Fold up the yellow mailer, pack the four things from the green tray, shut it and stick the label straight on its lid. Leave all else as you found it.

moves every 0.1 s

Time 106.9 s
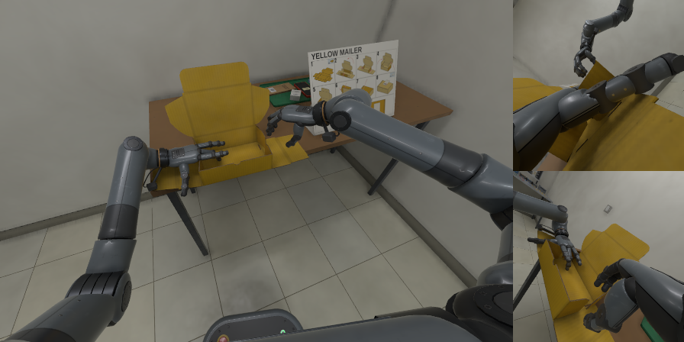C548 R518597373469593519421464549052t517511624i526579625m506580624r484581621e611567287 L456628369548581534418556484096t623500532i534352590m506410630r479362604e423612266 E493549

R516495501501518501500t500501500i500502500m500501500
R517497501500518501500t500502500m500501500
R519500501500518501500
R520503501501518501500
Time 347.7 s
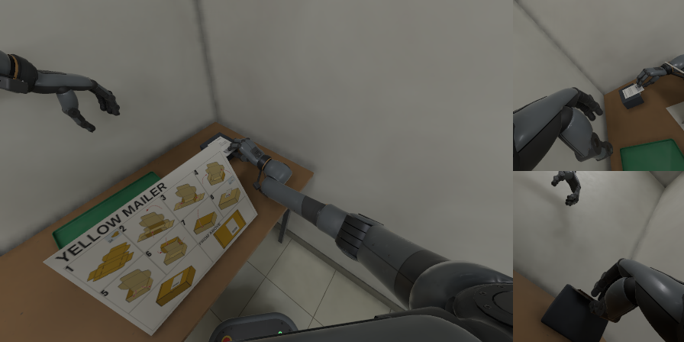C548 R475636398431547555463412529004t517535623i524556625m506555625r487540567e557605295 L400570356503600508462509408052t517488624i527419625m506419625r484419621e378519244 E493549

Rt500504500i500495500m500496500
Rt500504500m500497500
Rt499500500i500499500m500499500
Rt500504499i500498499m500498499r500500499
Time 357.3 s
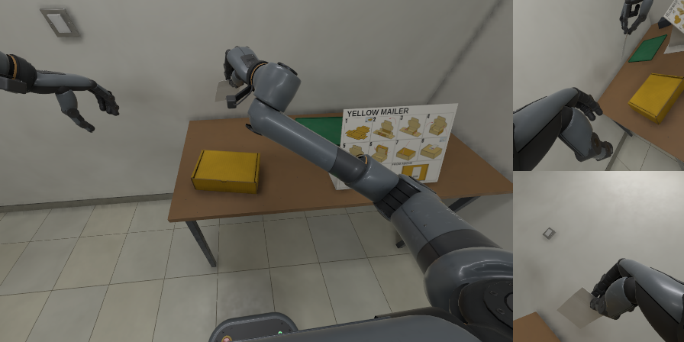C548 R481560389467571563467429562000t517538623i524552625m506551624r486543556e576586306 L400570356503600508462509408052t517488624i527419625m506419625r484419621e379519244 E493549

R502500500 L502500501
hold
hold
hold
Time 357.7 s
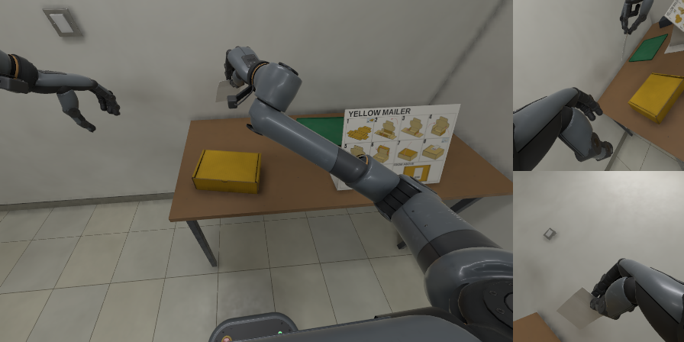C548 R481560389467571563467429562000t517538623i524552625m506551624r486543556e575586306 L400570356503600508462509408052t517488624i527419625m506419625r484419621e378519244 E493549

L499500499
hold
hold
hold
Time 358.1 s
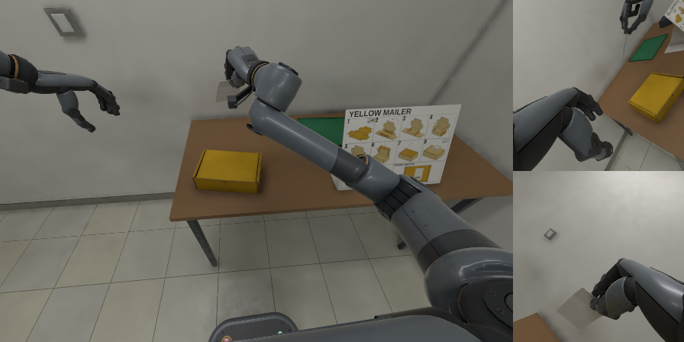C548 R482560389467571563467429562000t517538623i524552625m506551624r486543556e576586306 L400570356503600508462509408052t517488624i527419625m506419625r484419621e378519244 E493549

R496513494502506501500 L508511507500503500500 B500500500
R492526488505513501500 L517522514501506500500
R489533486506516501500 L522531520501507499500
R489534487506517501500 L524534523501508499500
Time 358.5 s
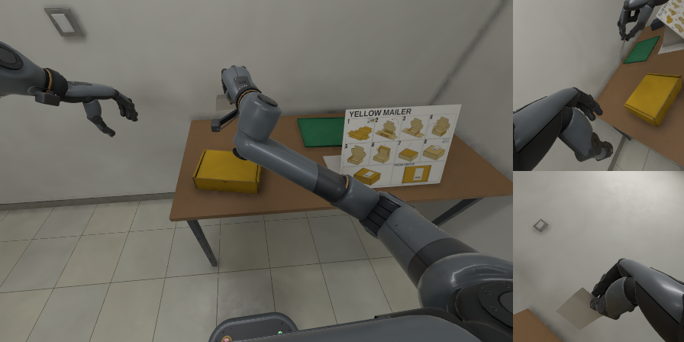C548 R479570385478566572479425562000t517538623i524552625m506551624r486543556e569595302 L407579362505600508454510412052t517488624i527419625m506419625r484419621e379520251 E493549

R489534486506517501500e477523486 L526536523501509499500
R489533486507516501500e478518487 L527536523501509499500
R489534486507516501500e477516487 L528536523502509499500
R489537486507516501500e476514488 L527536523502509500500
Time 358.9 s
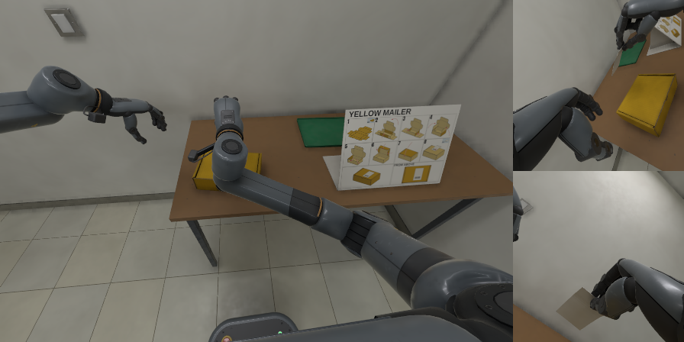C548 R475585379496558581495418558000t517538623i524552625m506551624r486543556e559604296 L419595373507599509442511419052t517488624i527419625m506419625r484419621e383526265 E493549

R490540486507515501500e478512489 L526536523502509500500
R491542487508512501500e481510490 L525534523502509499500
R494540491507508501500e488507491 L523531520501508499500
R497537495506504500500e494505493 L521527517501507499500
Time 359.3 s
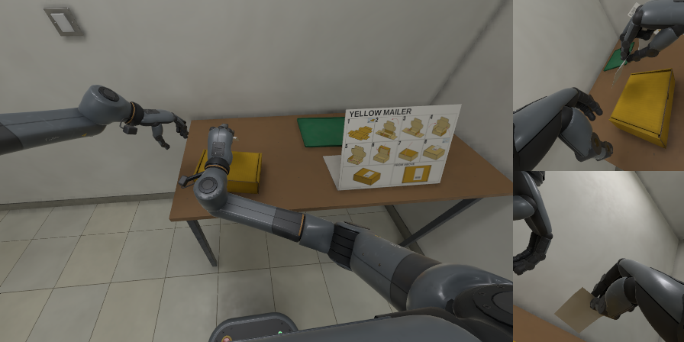C548 R472601374508549587505413548000t517538623i524552625m506551624r486543556e552608291 L429609382509599509432513427052t517488624i527419625m506419625r484419621e389537279 E493549

R499532497505501499500e498503495 L518523515502506500500
R500527498504500499500e499503497 L515519512501505500500
R500515499502500500500 L508511507
hold
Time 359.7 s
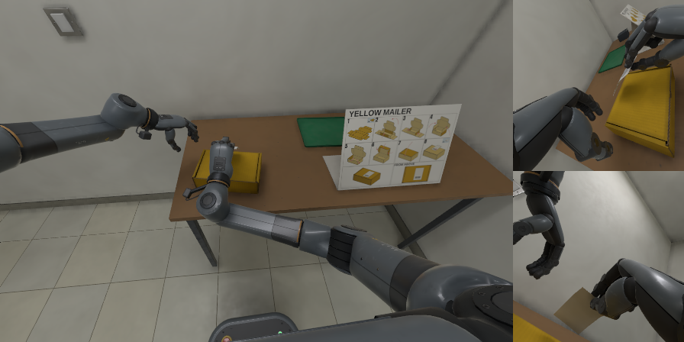C548 R472610374509544589504410544000t517538623i524552625m506551624r486543556e551609290 L434616386510599509428513432052t517488624i527419625m506419625r484419621e394544285 E493549

R500500499500500500500
L500499499501500500500
hold
hold
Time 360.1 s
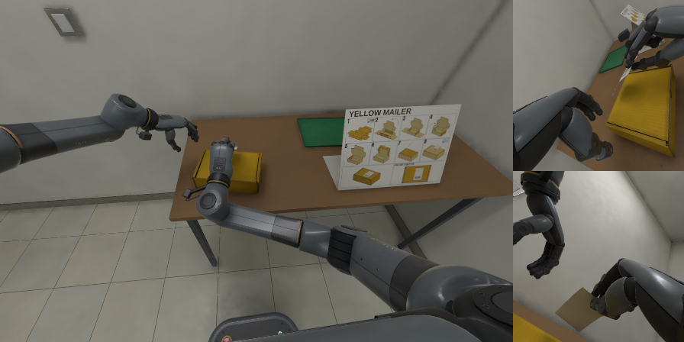C548 R472611374509544589504410544000t517538623i524552625m506551624r486543556e551609290 L434616386510599510428514432052t517488624i527419625m506419625r484419621e394545285 E493549

hold
hold
R499512496501500498500
R498526492503499496500 L500499500
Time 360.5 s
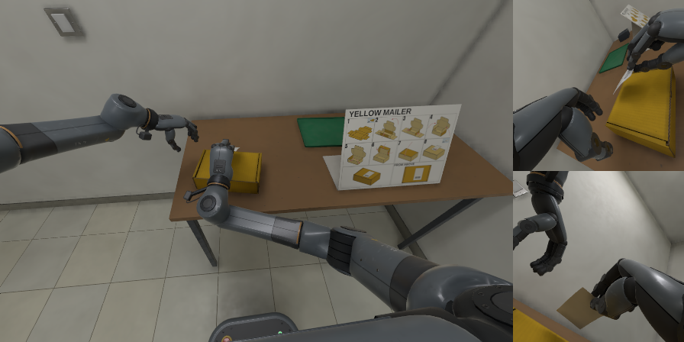C548 R472614373509543590502410543000t517538623i524552625m506551624r486543556e551609290 L434616386510599510428514432052t517488624i527419625m506419625r484419621e394545285 E493549

R498533490504499495500
R498532490503500496500
R499530489503500498500
R499526488504500499500
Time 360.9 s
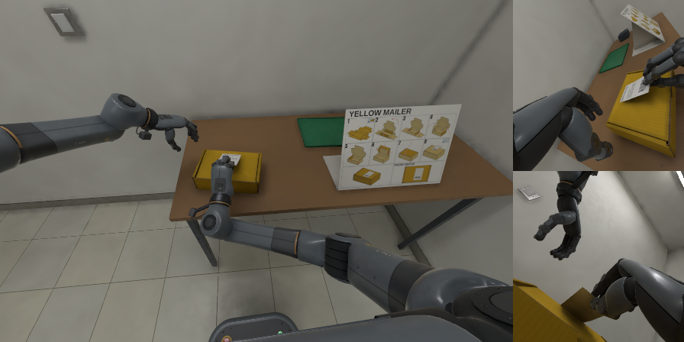C548 R471627368511537592498407538000t517538623i524552625m506551624r486543556e549611287 L434615386510599510428514432052t517488624i527419625m506419625r484419621e394545285 E493549

R499522490503500500500
R500518494502500500500
R500510497
hold
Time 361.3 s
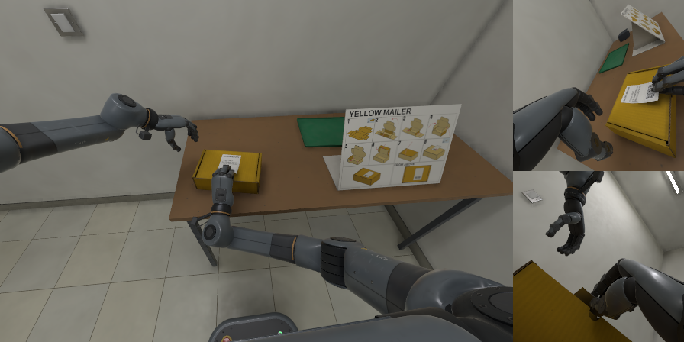C548 R471633366511534593498406535000t517538623i524552625m506551624r486543556e546612284 L434615386510599510428514432052t517488624i527419625m506419625r484419621e394545285 E493549

R500500500500500500500
hold
hold
L516505498497505504500
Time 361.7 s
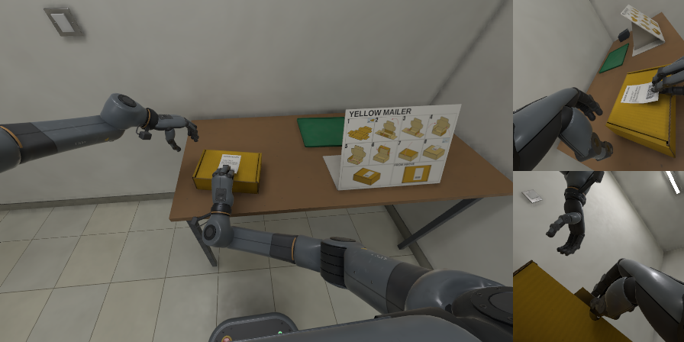C548 R471633366511534593498406535000t517538623i524552625m506551624r486543556e546612285 L435616386509599509428513432052t517488624i527419625m506419625r484419621e394545285 E493549

L534511497495510508500
L545514497493512510500
L547515496493513510500
L545515495493513510500
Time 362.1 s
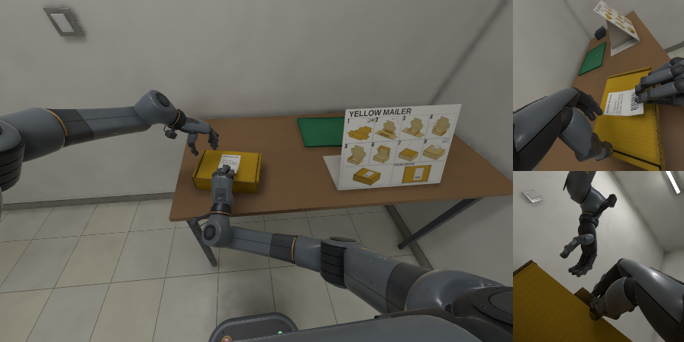C548 R471633366511534593498406535000t517538623i524552625m506551624r486543556e546612284 L453622384496600499416496446052t517488624i527419625m506419625r484419621e405544295 E493549

L540517495494511509500
L530521496496507506500
L518524497498504503500
L509522498
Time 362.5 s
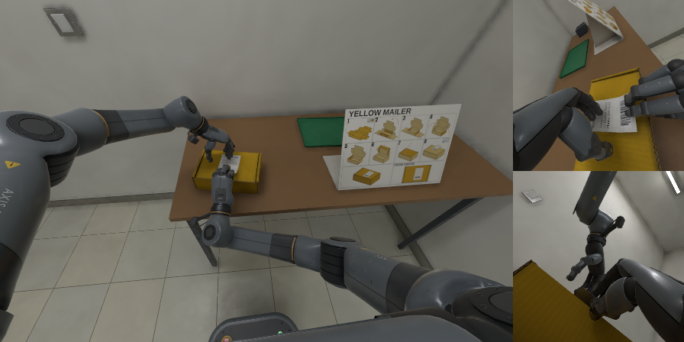C548 R471633366511534593498406535000t517538623i524552625m506551624r486543556e546612284 L464631383488599494412486455052t517488624i527419625m506419625r484419621e418548301 E493549

L505518498500500501500
L503510499
hold
Li500498501
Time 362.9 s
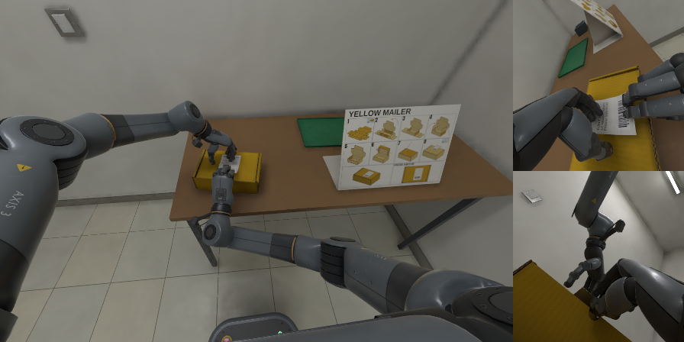C548 R471633366511534593498406535000t517538623i524552625m506551625r486543556e546612285 L465633383488599494412487454050t517488624i526422624m506421624r484419621e419550302 E493549

Li500497501m500497501
L499507498i500496501m500496501
L499509498
L499510498i500495500m500496500
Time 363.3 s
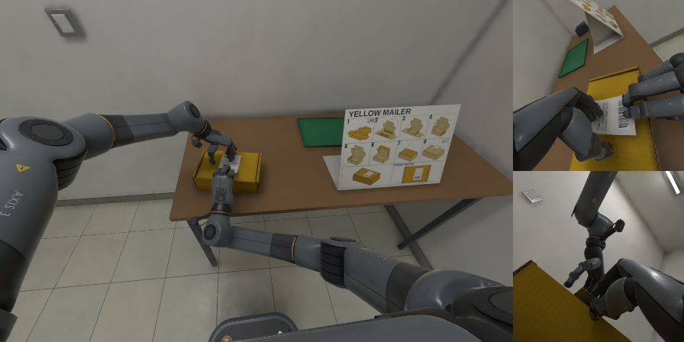C548 R471633366511534593498406535000t517538623i524552625m506551625r486543556e546612285 L465633383489599495412487454050t517488624i526422625m506421624r484419621e419550302 E493549

L499511498i501494500m500496501
Lm500495501
L500511498
Rt501507497i500497499 Li501493501
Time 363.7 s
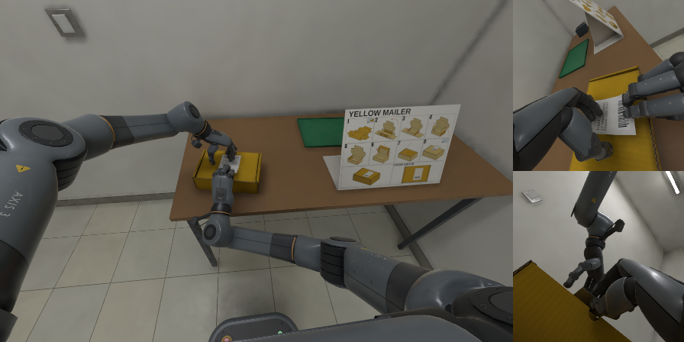C548 R471633367511534593498406535000t517538623i524552625m506551625r486543556e546612285 L465633384489599495412488454051t517488624i526421624m506420624r484419621e419551302 E493549

Lm500495501
Li501492501
Rt500505498i500498499m500498499 Lm500494501
R499499500t500502500i500499500m500499500 L500512499i501491501
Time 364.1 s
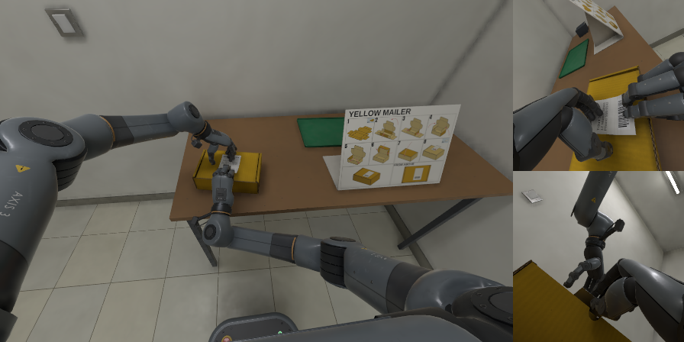C548 R471633367511534593498406535000t517538623i524552625m506551625r486543556e546612285 L465633384489599495412488454051t517488624i526421624m506419624r484419621e419551302 E493549

R499497500t500499500i500501500m500501500
R500497500t500499500i500501500m500502500 Li501490501m500494502
R500497500t500499500i500503500m500503500
R500498500t500499500i500504500m500503500 Li501489500m500495502
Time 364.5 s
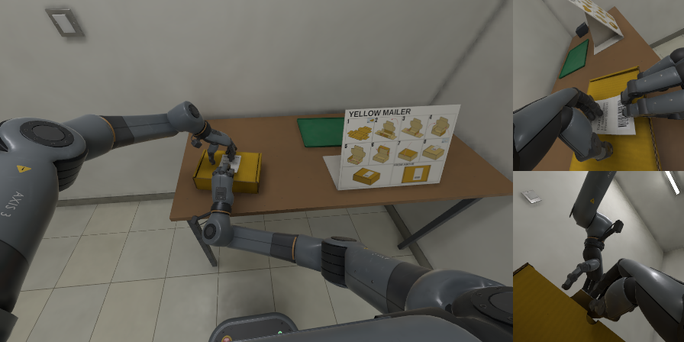C548 R471632367511534593498406535002t517534624i524553625m506553625r486543556e547612286 L465633384489599495412488454052t517488624i526421625m506419624r484419621e419551302 E493549

R499498499t500496499i501508500m500507500r500499502 Li501489500
R499499498t500493499i501509500m500509500r500499505 Li501489500
R499499496t499493499r500499505 L499513498498500502500i501491500
R499499493r500499505 L499512498
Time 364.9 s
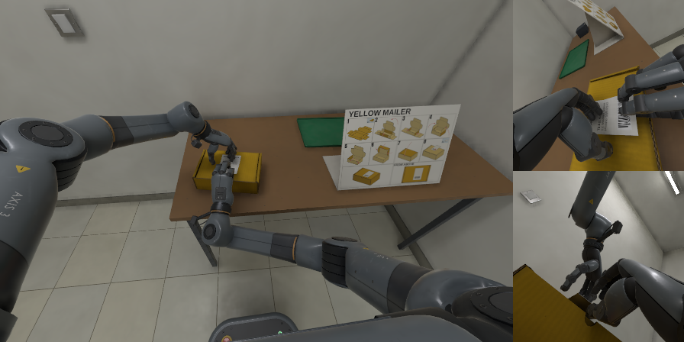C548 R471631366511534593498406535020t518525624i525562625m506562625r487542561e547612285 L465633384490599495412489454053t517488624i527418625m506419624r484419621e419551302 E493549

R498500490r500499505
R497500488r500499504 Li501492500
R496499486t498502499r500499504
R498499485t500503500 Li500495500
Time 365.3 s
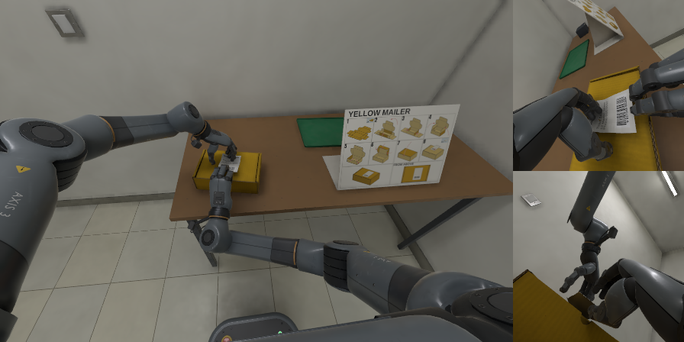C548 R470630361511534593498406534021t516526623i525563625m506563625r487540566e548613284 L465633384490599496412489454055t517488624i527415625m506418625r484419621e419551303 E493549

R500499483499500500500t500505500 Li500497500
R508495482496500501500e516504494
R518490483493500502500 Li500498500
R529485486489501503500 Li500499500
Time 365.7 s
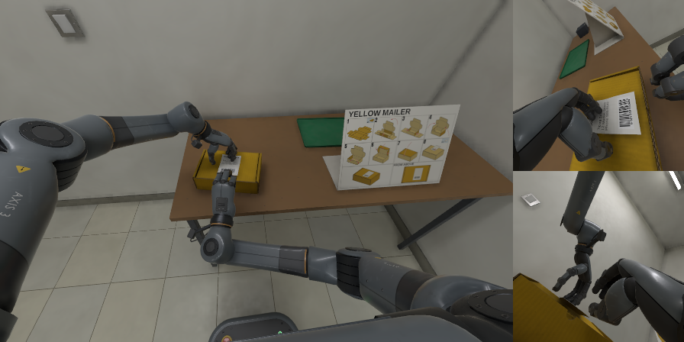C548 R475627352510541591499409541016t517530623i525563625m506563625r487540567e555615281 L465633384490599496412489454055t517488624i527415625m506419624r484419621e419551302 E493549

R536482490486501503500 L499513498i500500501
R537481491485500503500
R536481491486500503500 Li500501501
R533482493487501503500e530497488 Li500501500
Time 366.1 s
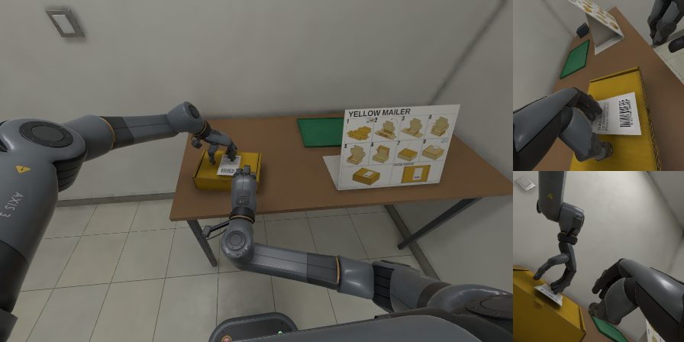C548 R491619347508560580503420560016t517531623i525563625m506563625r487540567e572616274 L465633384490599496412489454054t517488624i527416625m506419625r484419621e419551302 E493549

R530485494489501503500e525496490 Li500502500
R525488495490501502500e520497490
R521490496492501502500e515497491 Li500503500
R512494499
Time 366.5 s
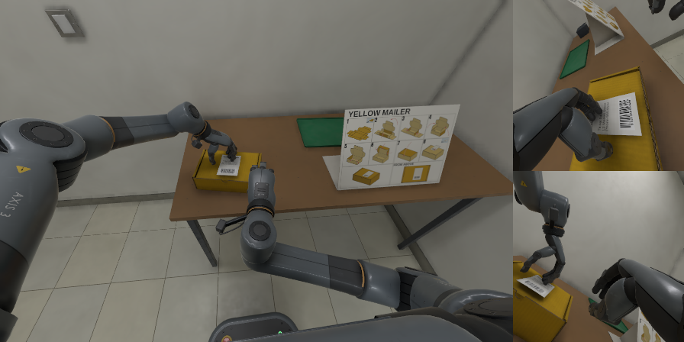C548 R501614344506570571507429570016t517531623i525563625m506563625r487540567e581615270 L465633384490599496412489454054t517488624i527416625m506420625r484419621e419551302 E493549

Li500504500
hold
Li500505500m500493501
R499501502499500500500
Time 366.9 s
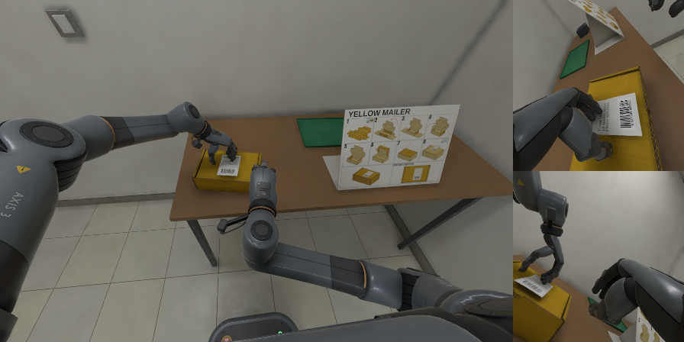C548 R501614344506570571507429570016t517531623i525563625m506563625r487540567e582614270 L465633384490599496412489454053t517488624i527417625m506420624r484419621e419551302 E493549

hold
L497511492498498503500i499506500
L497509482498494503500m500493502
L497508472497491502500m500494502
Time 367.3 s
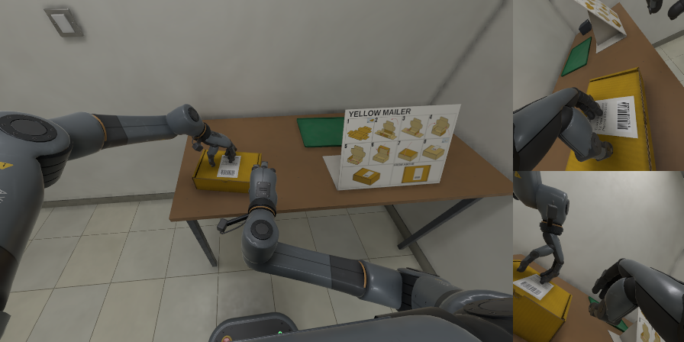C548 R501614344506571570507429570016t517531623i525563625m506563625r487540567e582614269 L465633380489599495415488448053t517488624i526422625m506415624r484419621e416547300 E493549

L497507466496490502500m500497502
R500500500 L497507464496489502500m500499502
L498506464497489501500i500499500m500502501
L492506470497490501500i500497500m500504501
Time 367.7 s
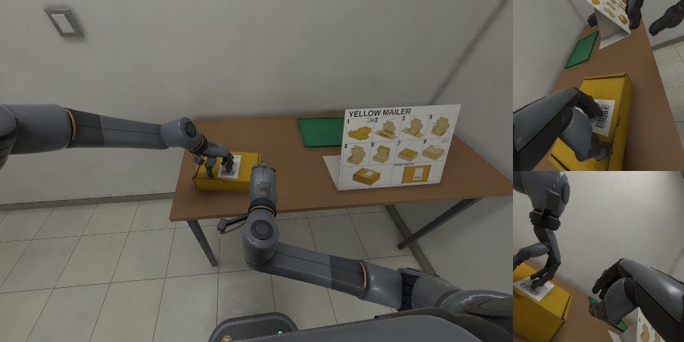C548 R501614344506571570507429570016t517531623i525563625m506563625r487540567e582614269 L464633366490599493425488435054t517488624i526422625m506412625r484419621e408536296 E493549

L482505481497494501500m500505500
L480504498497499501500i500497500m500505500
L486504515497505501500m500505500
L494503527498509501500m500504500
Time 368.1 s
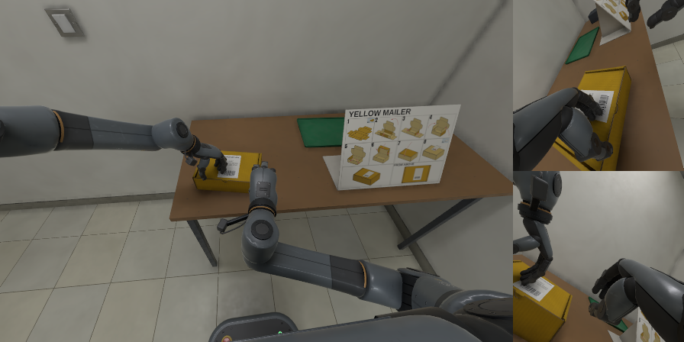C548 R501614344506571570507429570016t517531623i525563625m506563625r487540567e582614269 L458634368489599491424486437052t517488624i527419625m506420625r484419621e406536294 E493549

L499503532499511501500
L501503532499511501500
L501504532499511500500m500498501
L503504530500510500500m500497501
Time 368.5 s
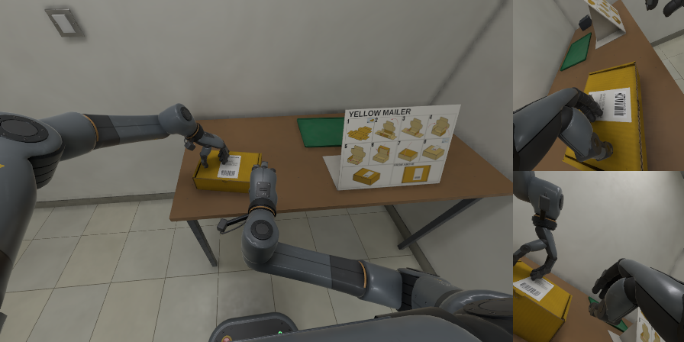C548 R501614344506571570507429570016t517531623i525563625m506563625r487540567e582614269 L459633381488599492414486450049t517488624i526421624m506423624r484419621e413547300 E493549

L508504526500509500500i500497500m500496501
L517505517500507501500m500494501
L526505506i500496500m500493501
L525504492500498501500m500492501
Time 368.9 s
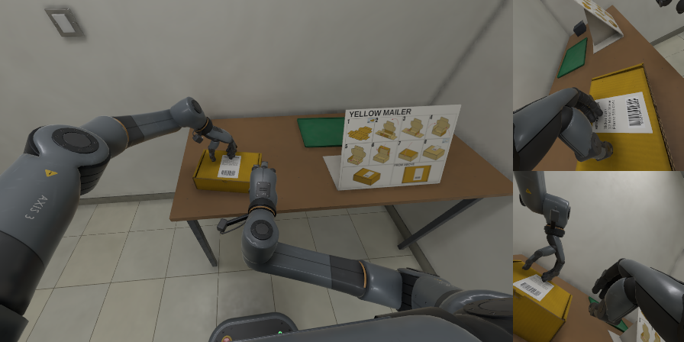C548 R501614344506571570507429570016t517531623i525563625m506563625r487540567e582614269 L466633387487599493411486456050t517488624i526421624m506423624r484419621e425555303 E493549

L516504479500493501500i500495501m500491502
L507504471499491500500i500495501
L501504466499490500500m500494501
L499505466499489500500i500499500m500496501
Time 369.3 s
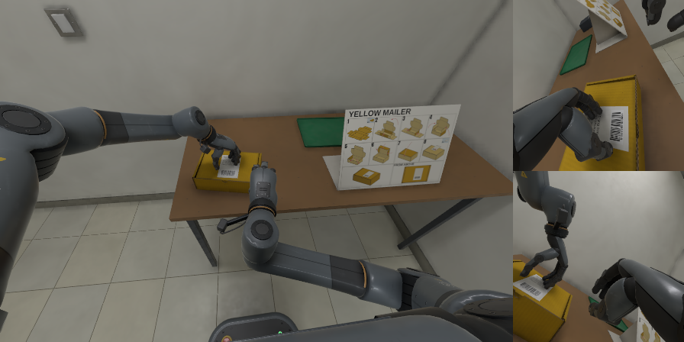C548 R501614344506571570507429570016t517531623i525563625m506563625r487540567e582614269 L469633375488599493418486444056t517488624i527416625m506415625r484419621e416544301 E493549

L498505466498489500500i500502500m500498501
L498504468498490500500i500503500m500500501
L498504470498490501500m500502501
L498504477498493501500m500503501
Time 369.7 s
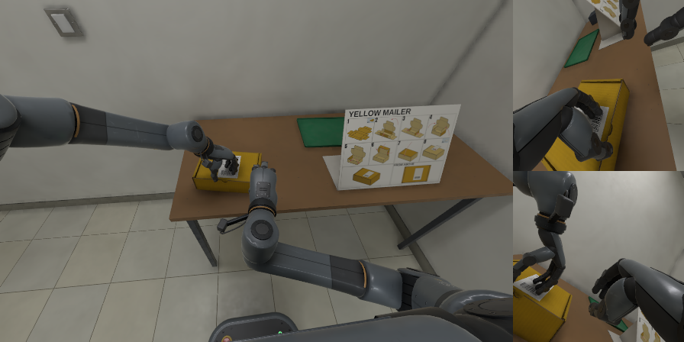C548 R501614344506571570507429570016t517531623i525563625m506563625r487540567e582614269 L469633363489599491428486432055t517488624i527418625m506415625r484419621e411533297 E493549

L499503488m500504501
L499503496498499500500m500504500
hold
L499503498m500503500
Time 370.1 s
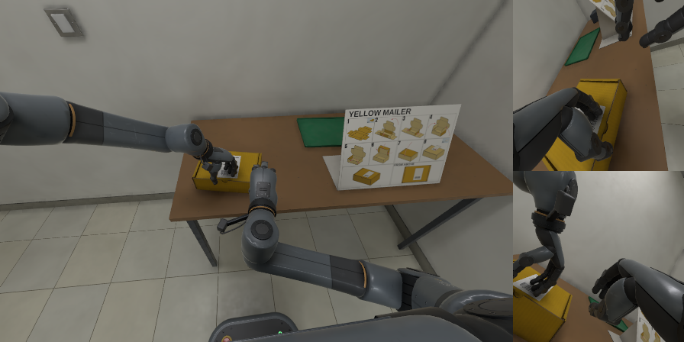C548 R501614344506571570507429570016t517531623i525563625m506563625r487540567e582614269 L469634362490599490429486431053t517488624i527419625m506418625r484419621e411531296 E493549

Rt500494501i501506500m500507500 L499494498
Rt500488501i501512500m500512500 L499479498m500502500
Rt500483500i502517500m500517500 L491466499501498499500
Rt500481500i502518500m500518500 L476464497504493497500m500500499
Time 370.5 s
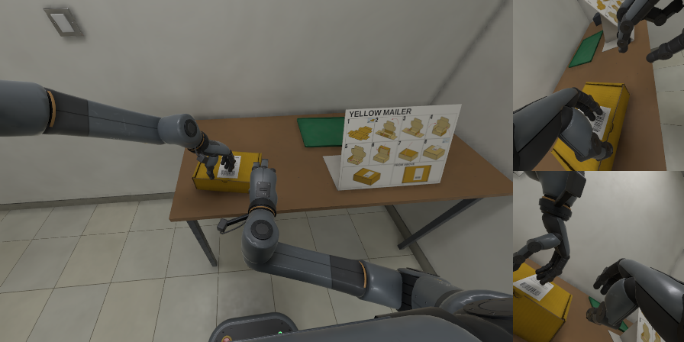C548 R501614344506571570507429571042t517518624i526577625m506576625r487540567e582614269 L466624361491599491430487430052t517488624i527419625m506420625r484419621e409525293 E493549

L462471495506489496500
L453478494508487494500m500499500
L450483494508486494500
L450486494508486494500
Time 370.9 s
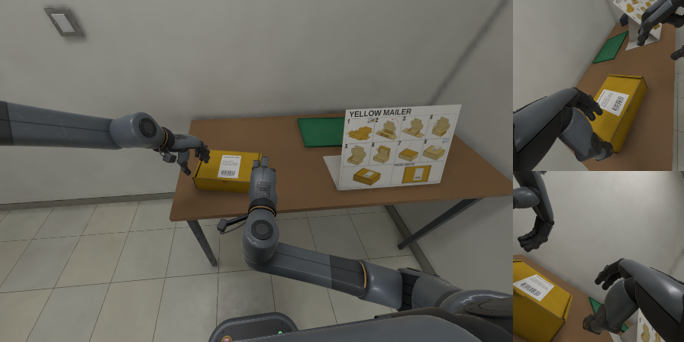C548 R501614344506571570507429570062t516507624i527586625m506586625r487540567e582614269 L447615359500600502445502417053t517488624i527419625m506419625r484419621e395518278 E493549

L455486494508487495500
L458488494507488495500
L464489496506490496500
L469492496504491497500
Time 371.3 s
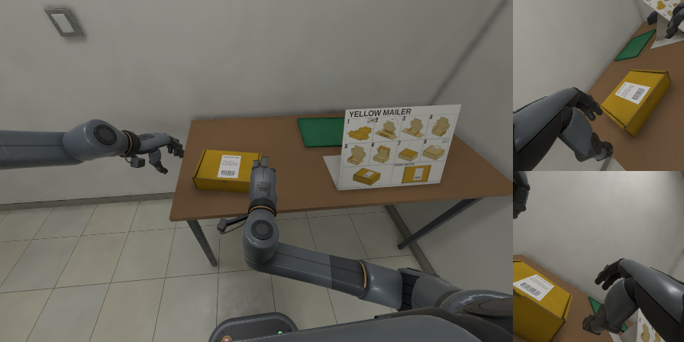C548 R501614344506571570507429570062t516507624i527586625m506586625r487540567e582614269 L429609357505599513460514409053t517488624i527419625m506419625r484419621e384520263 E493549

L479494497503494498500
L491497499502497499500
hold
hold
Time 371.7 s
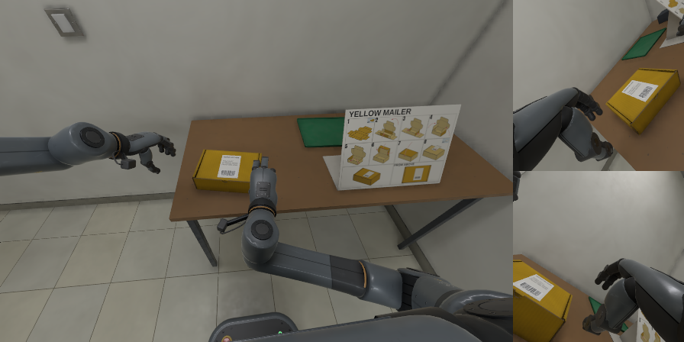C548 R501614344506571570507429570062t516507624i527586625m506586625r487540567e582614269 L425608356506599516464517408053t517488624i527419625m506419625r484419621e382520258 E493549

hold
hold
hold
hold
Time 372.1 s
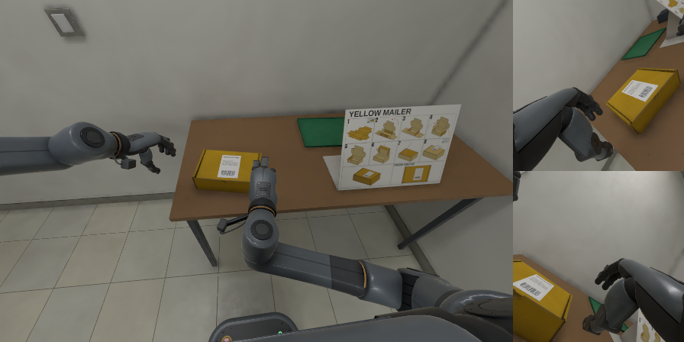C548 R501614344506571570507429570062t516507624i527586625m506586625r487540567e582614269 L425608356506599516464517408053t517488624i527419625m506419625r484419621e382520258 E493549

L500500500
hold
hold
hold
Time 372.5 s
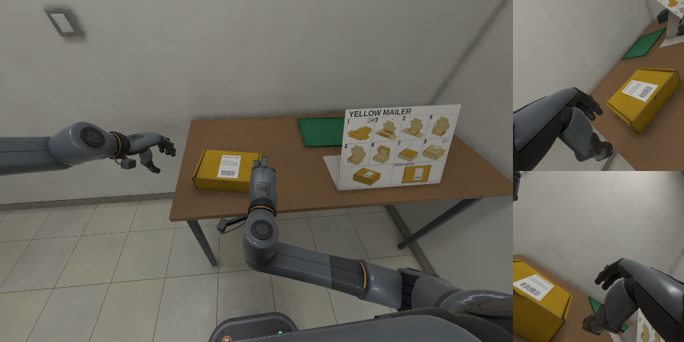C548 R501614344506571570507429570062t516507624i527586625m506586625r487540567e582614269 L425608356506599515464517408053t517488624i527419625m506419625r484419621e382520258 E493549

done
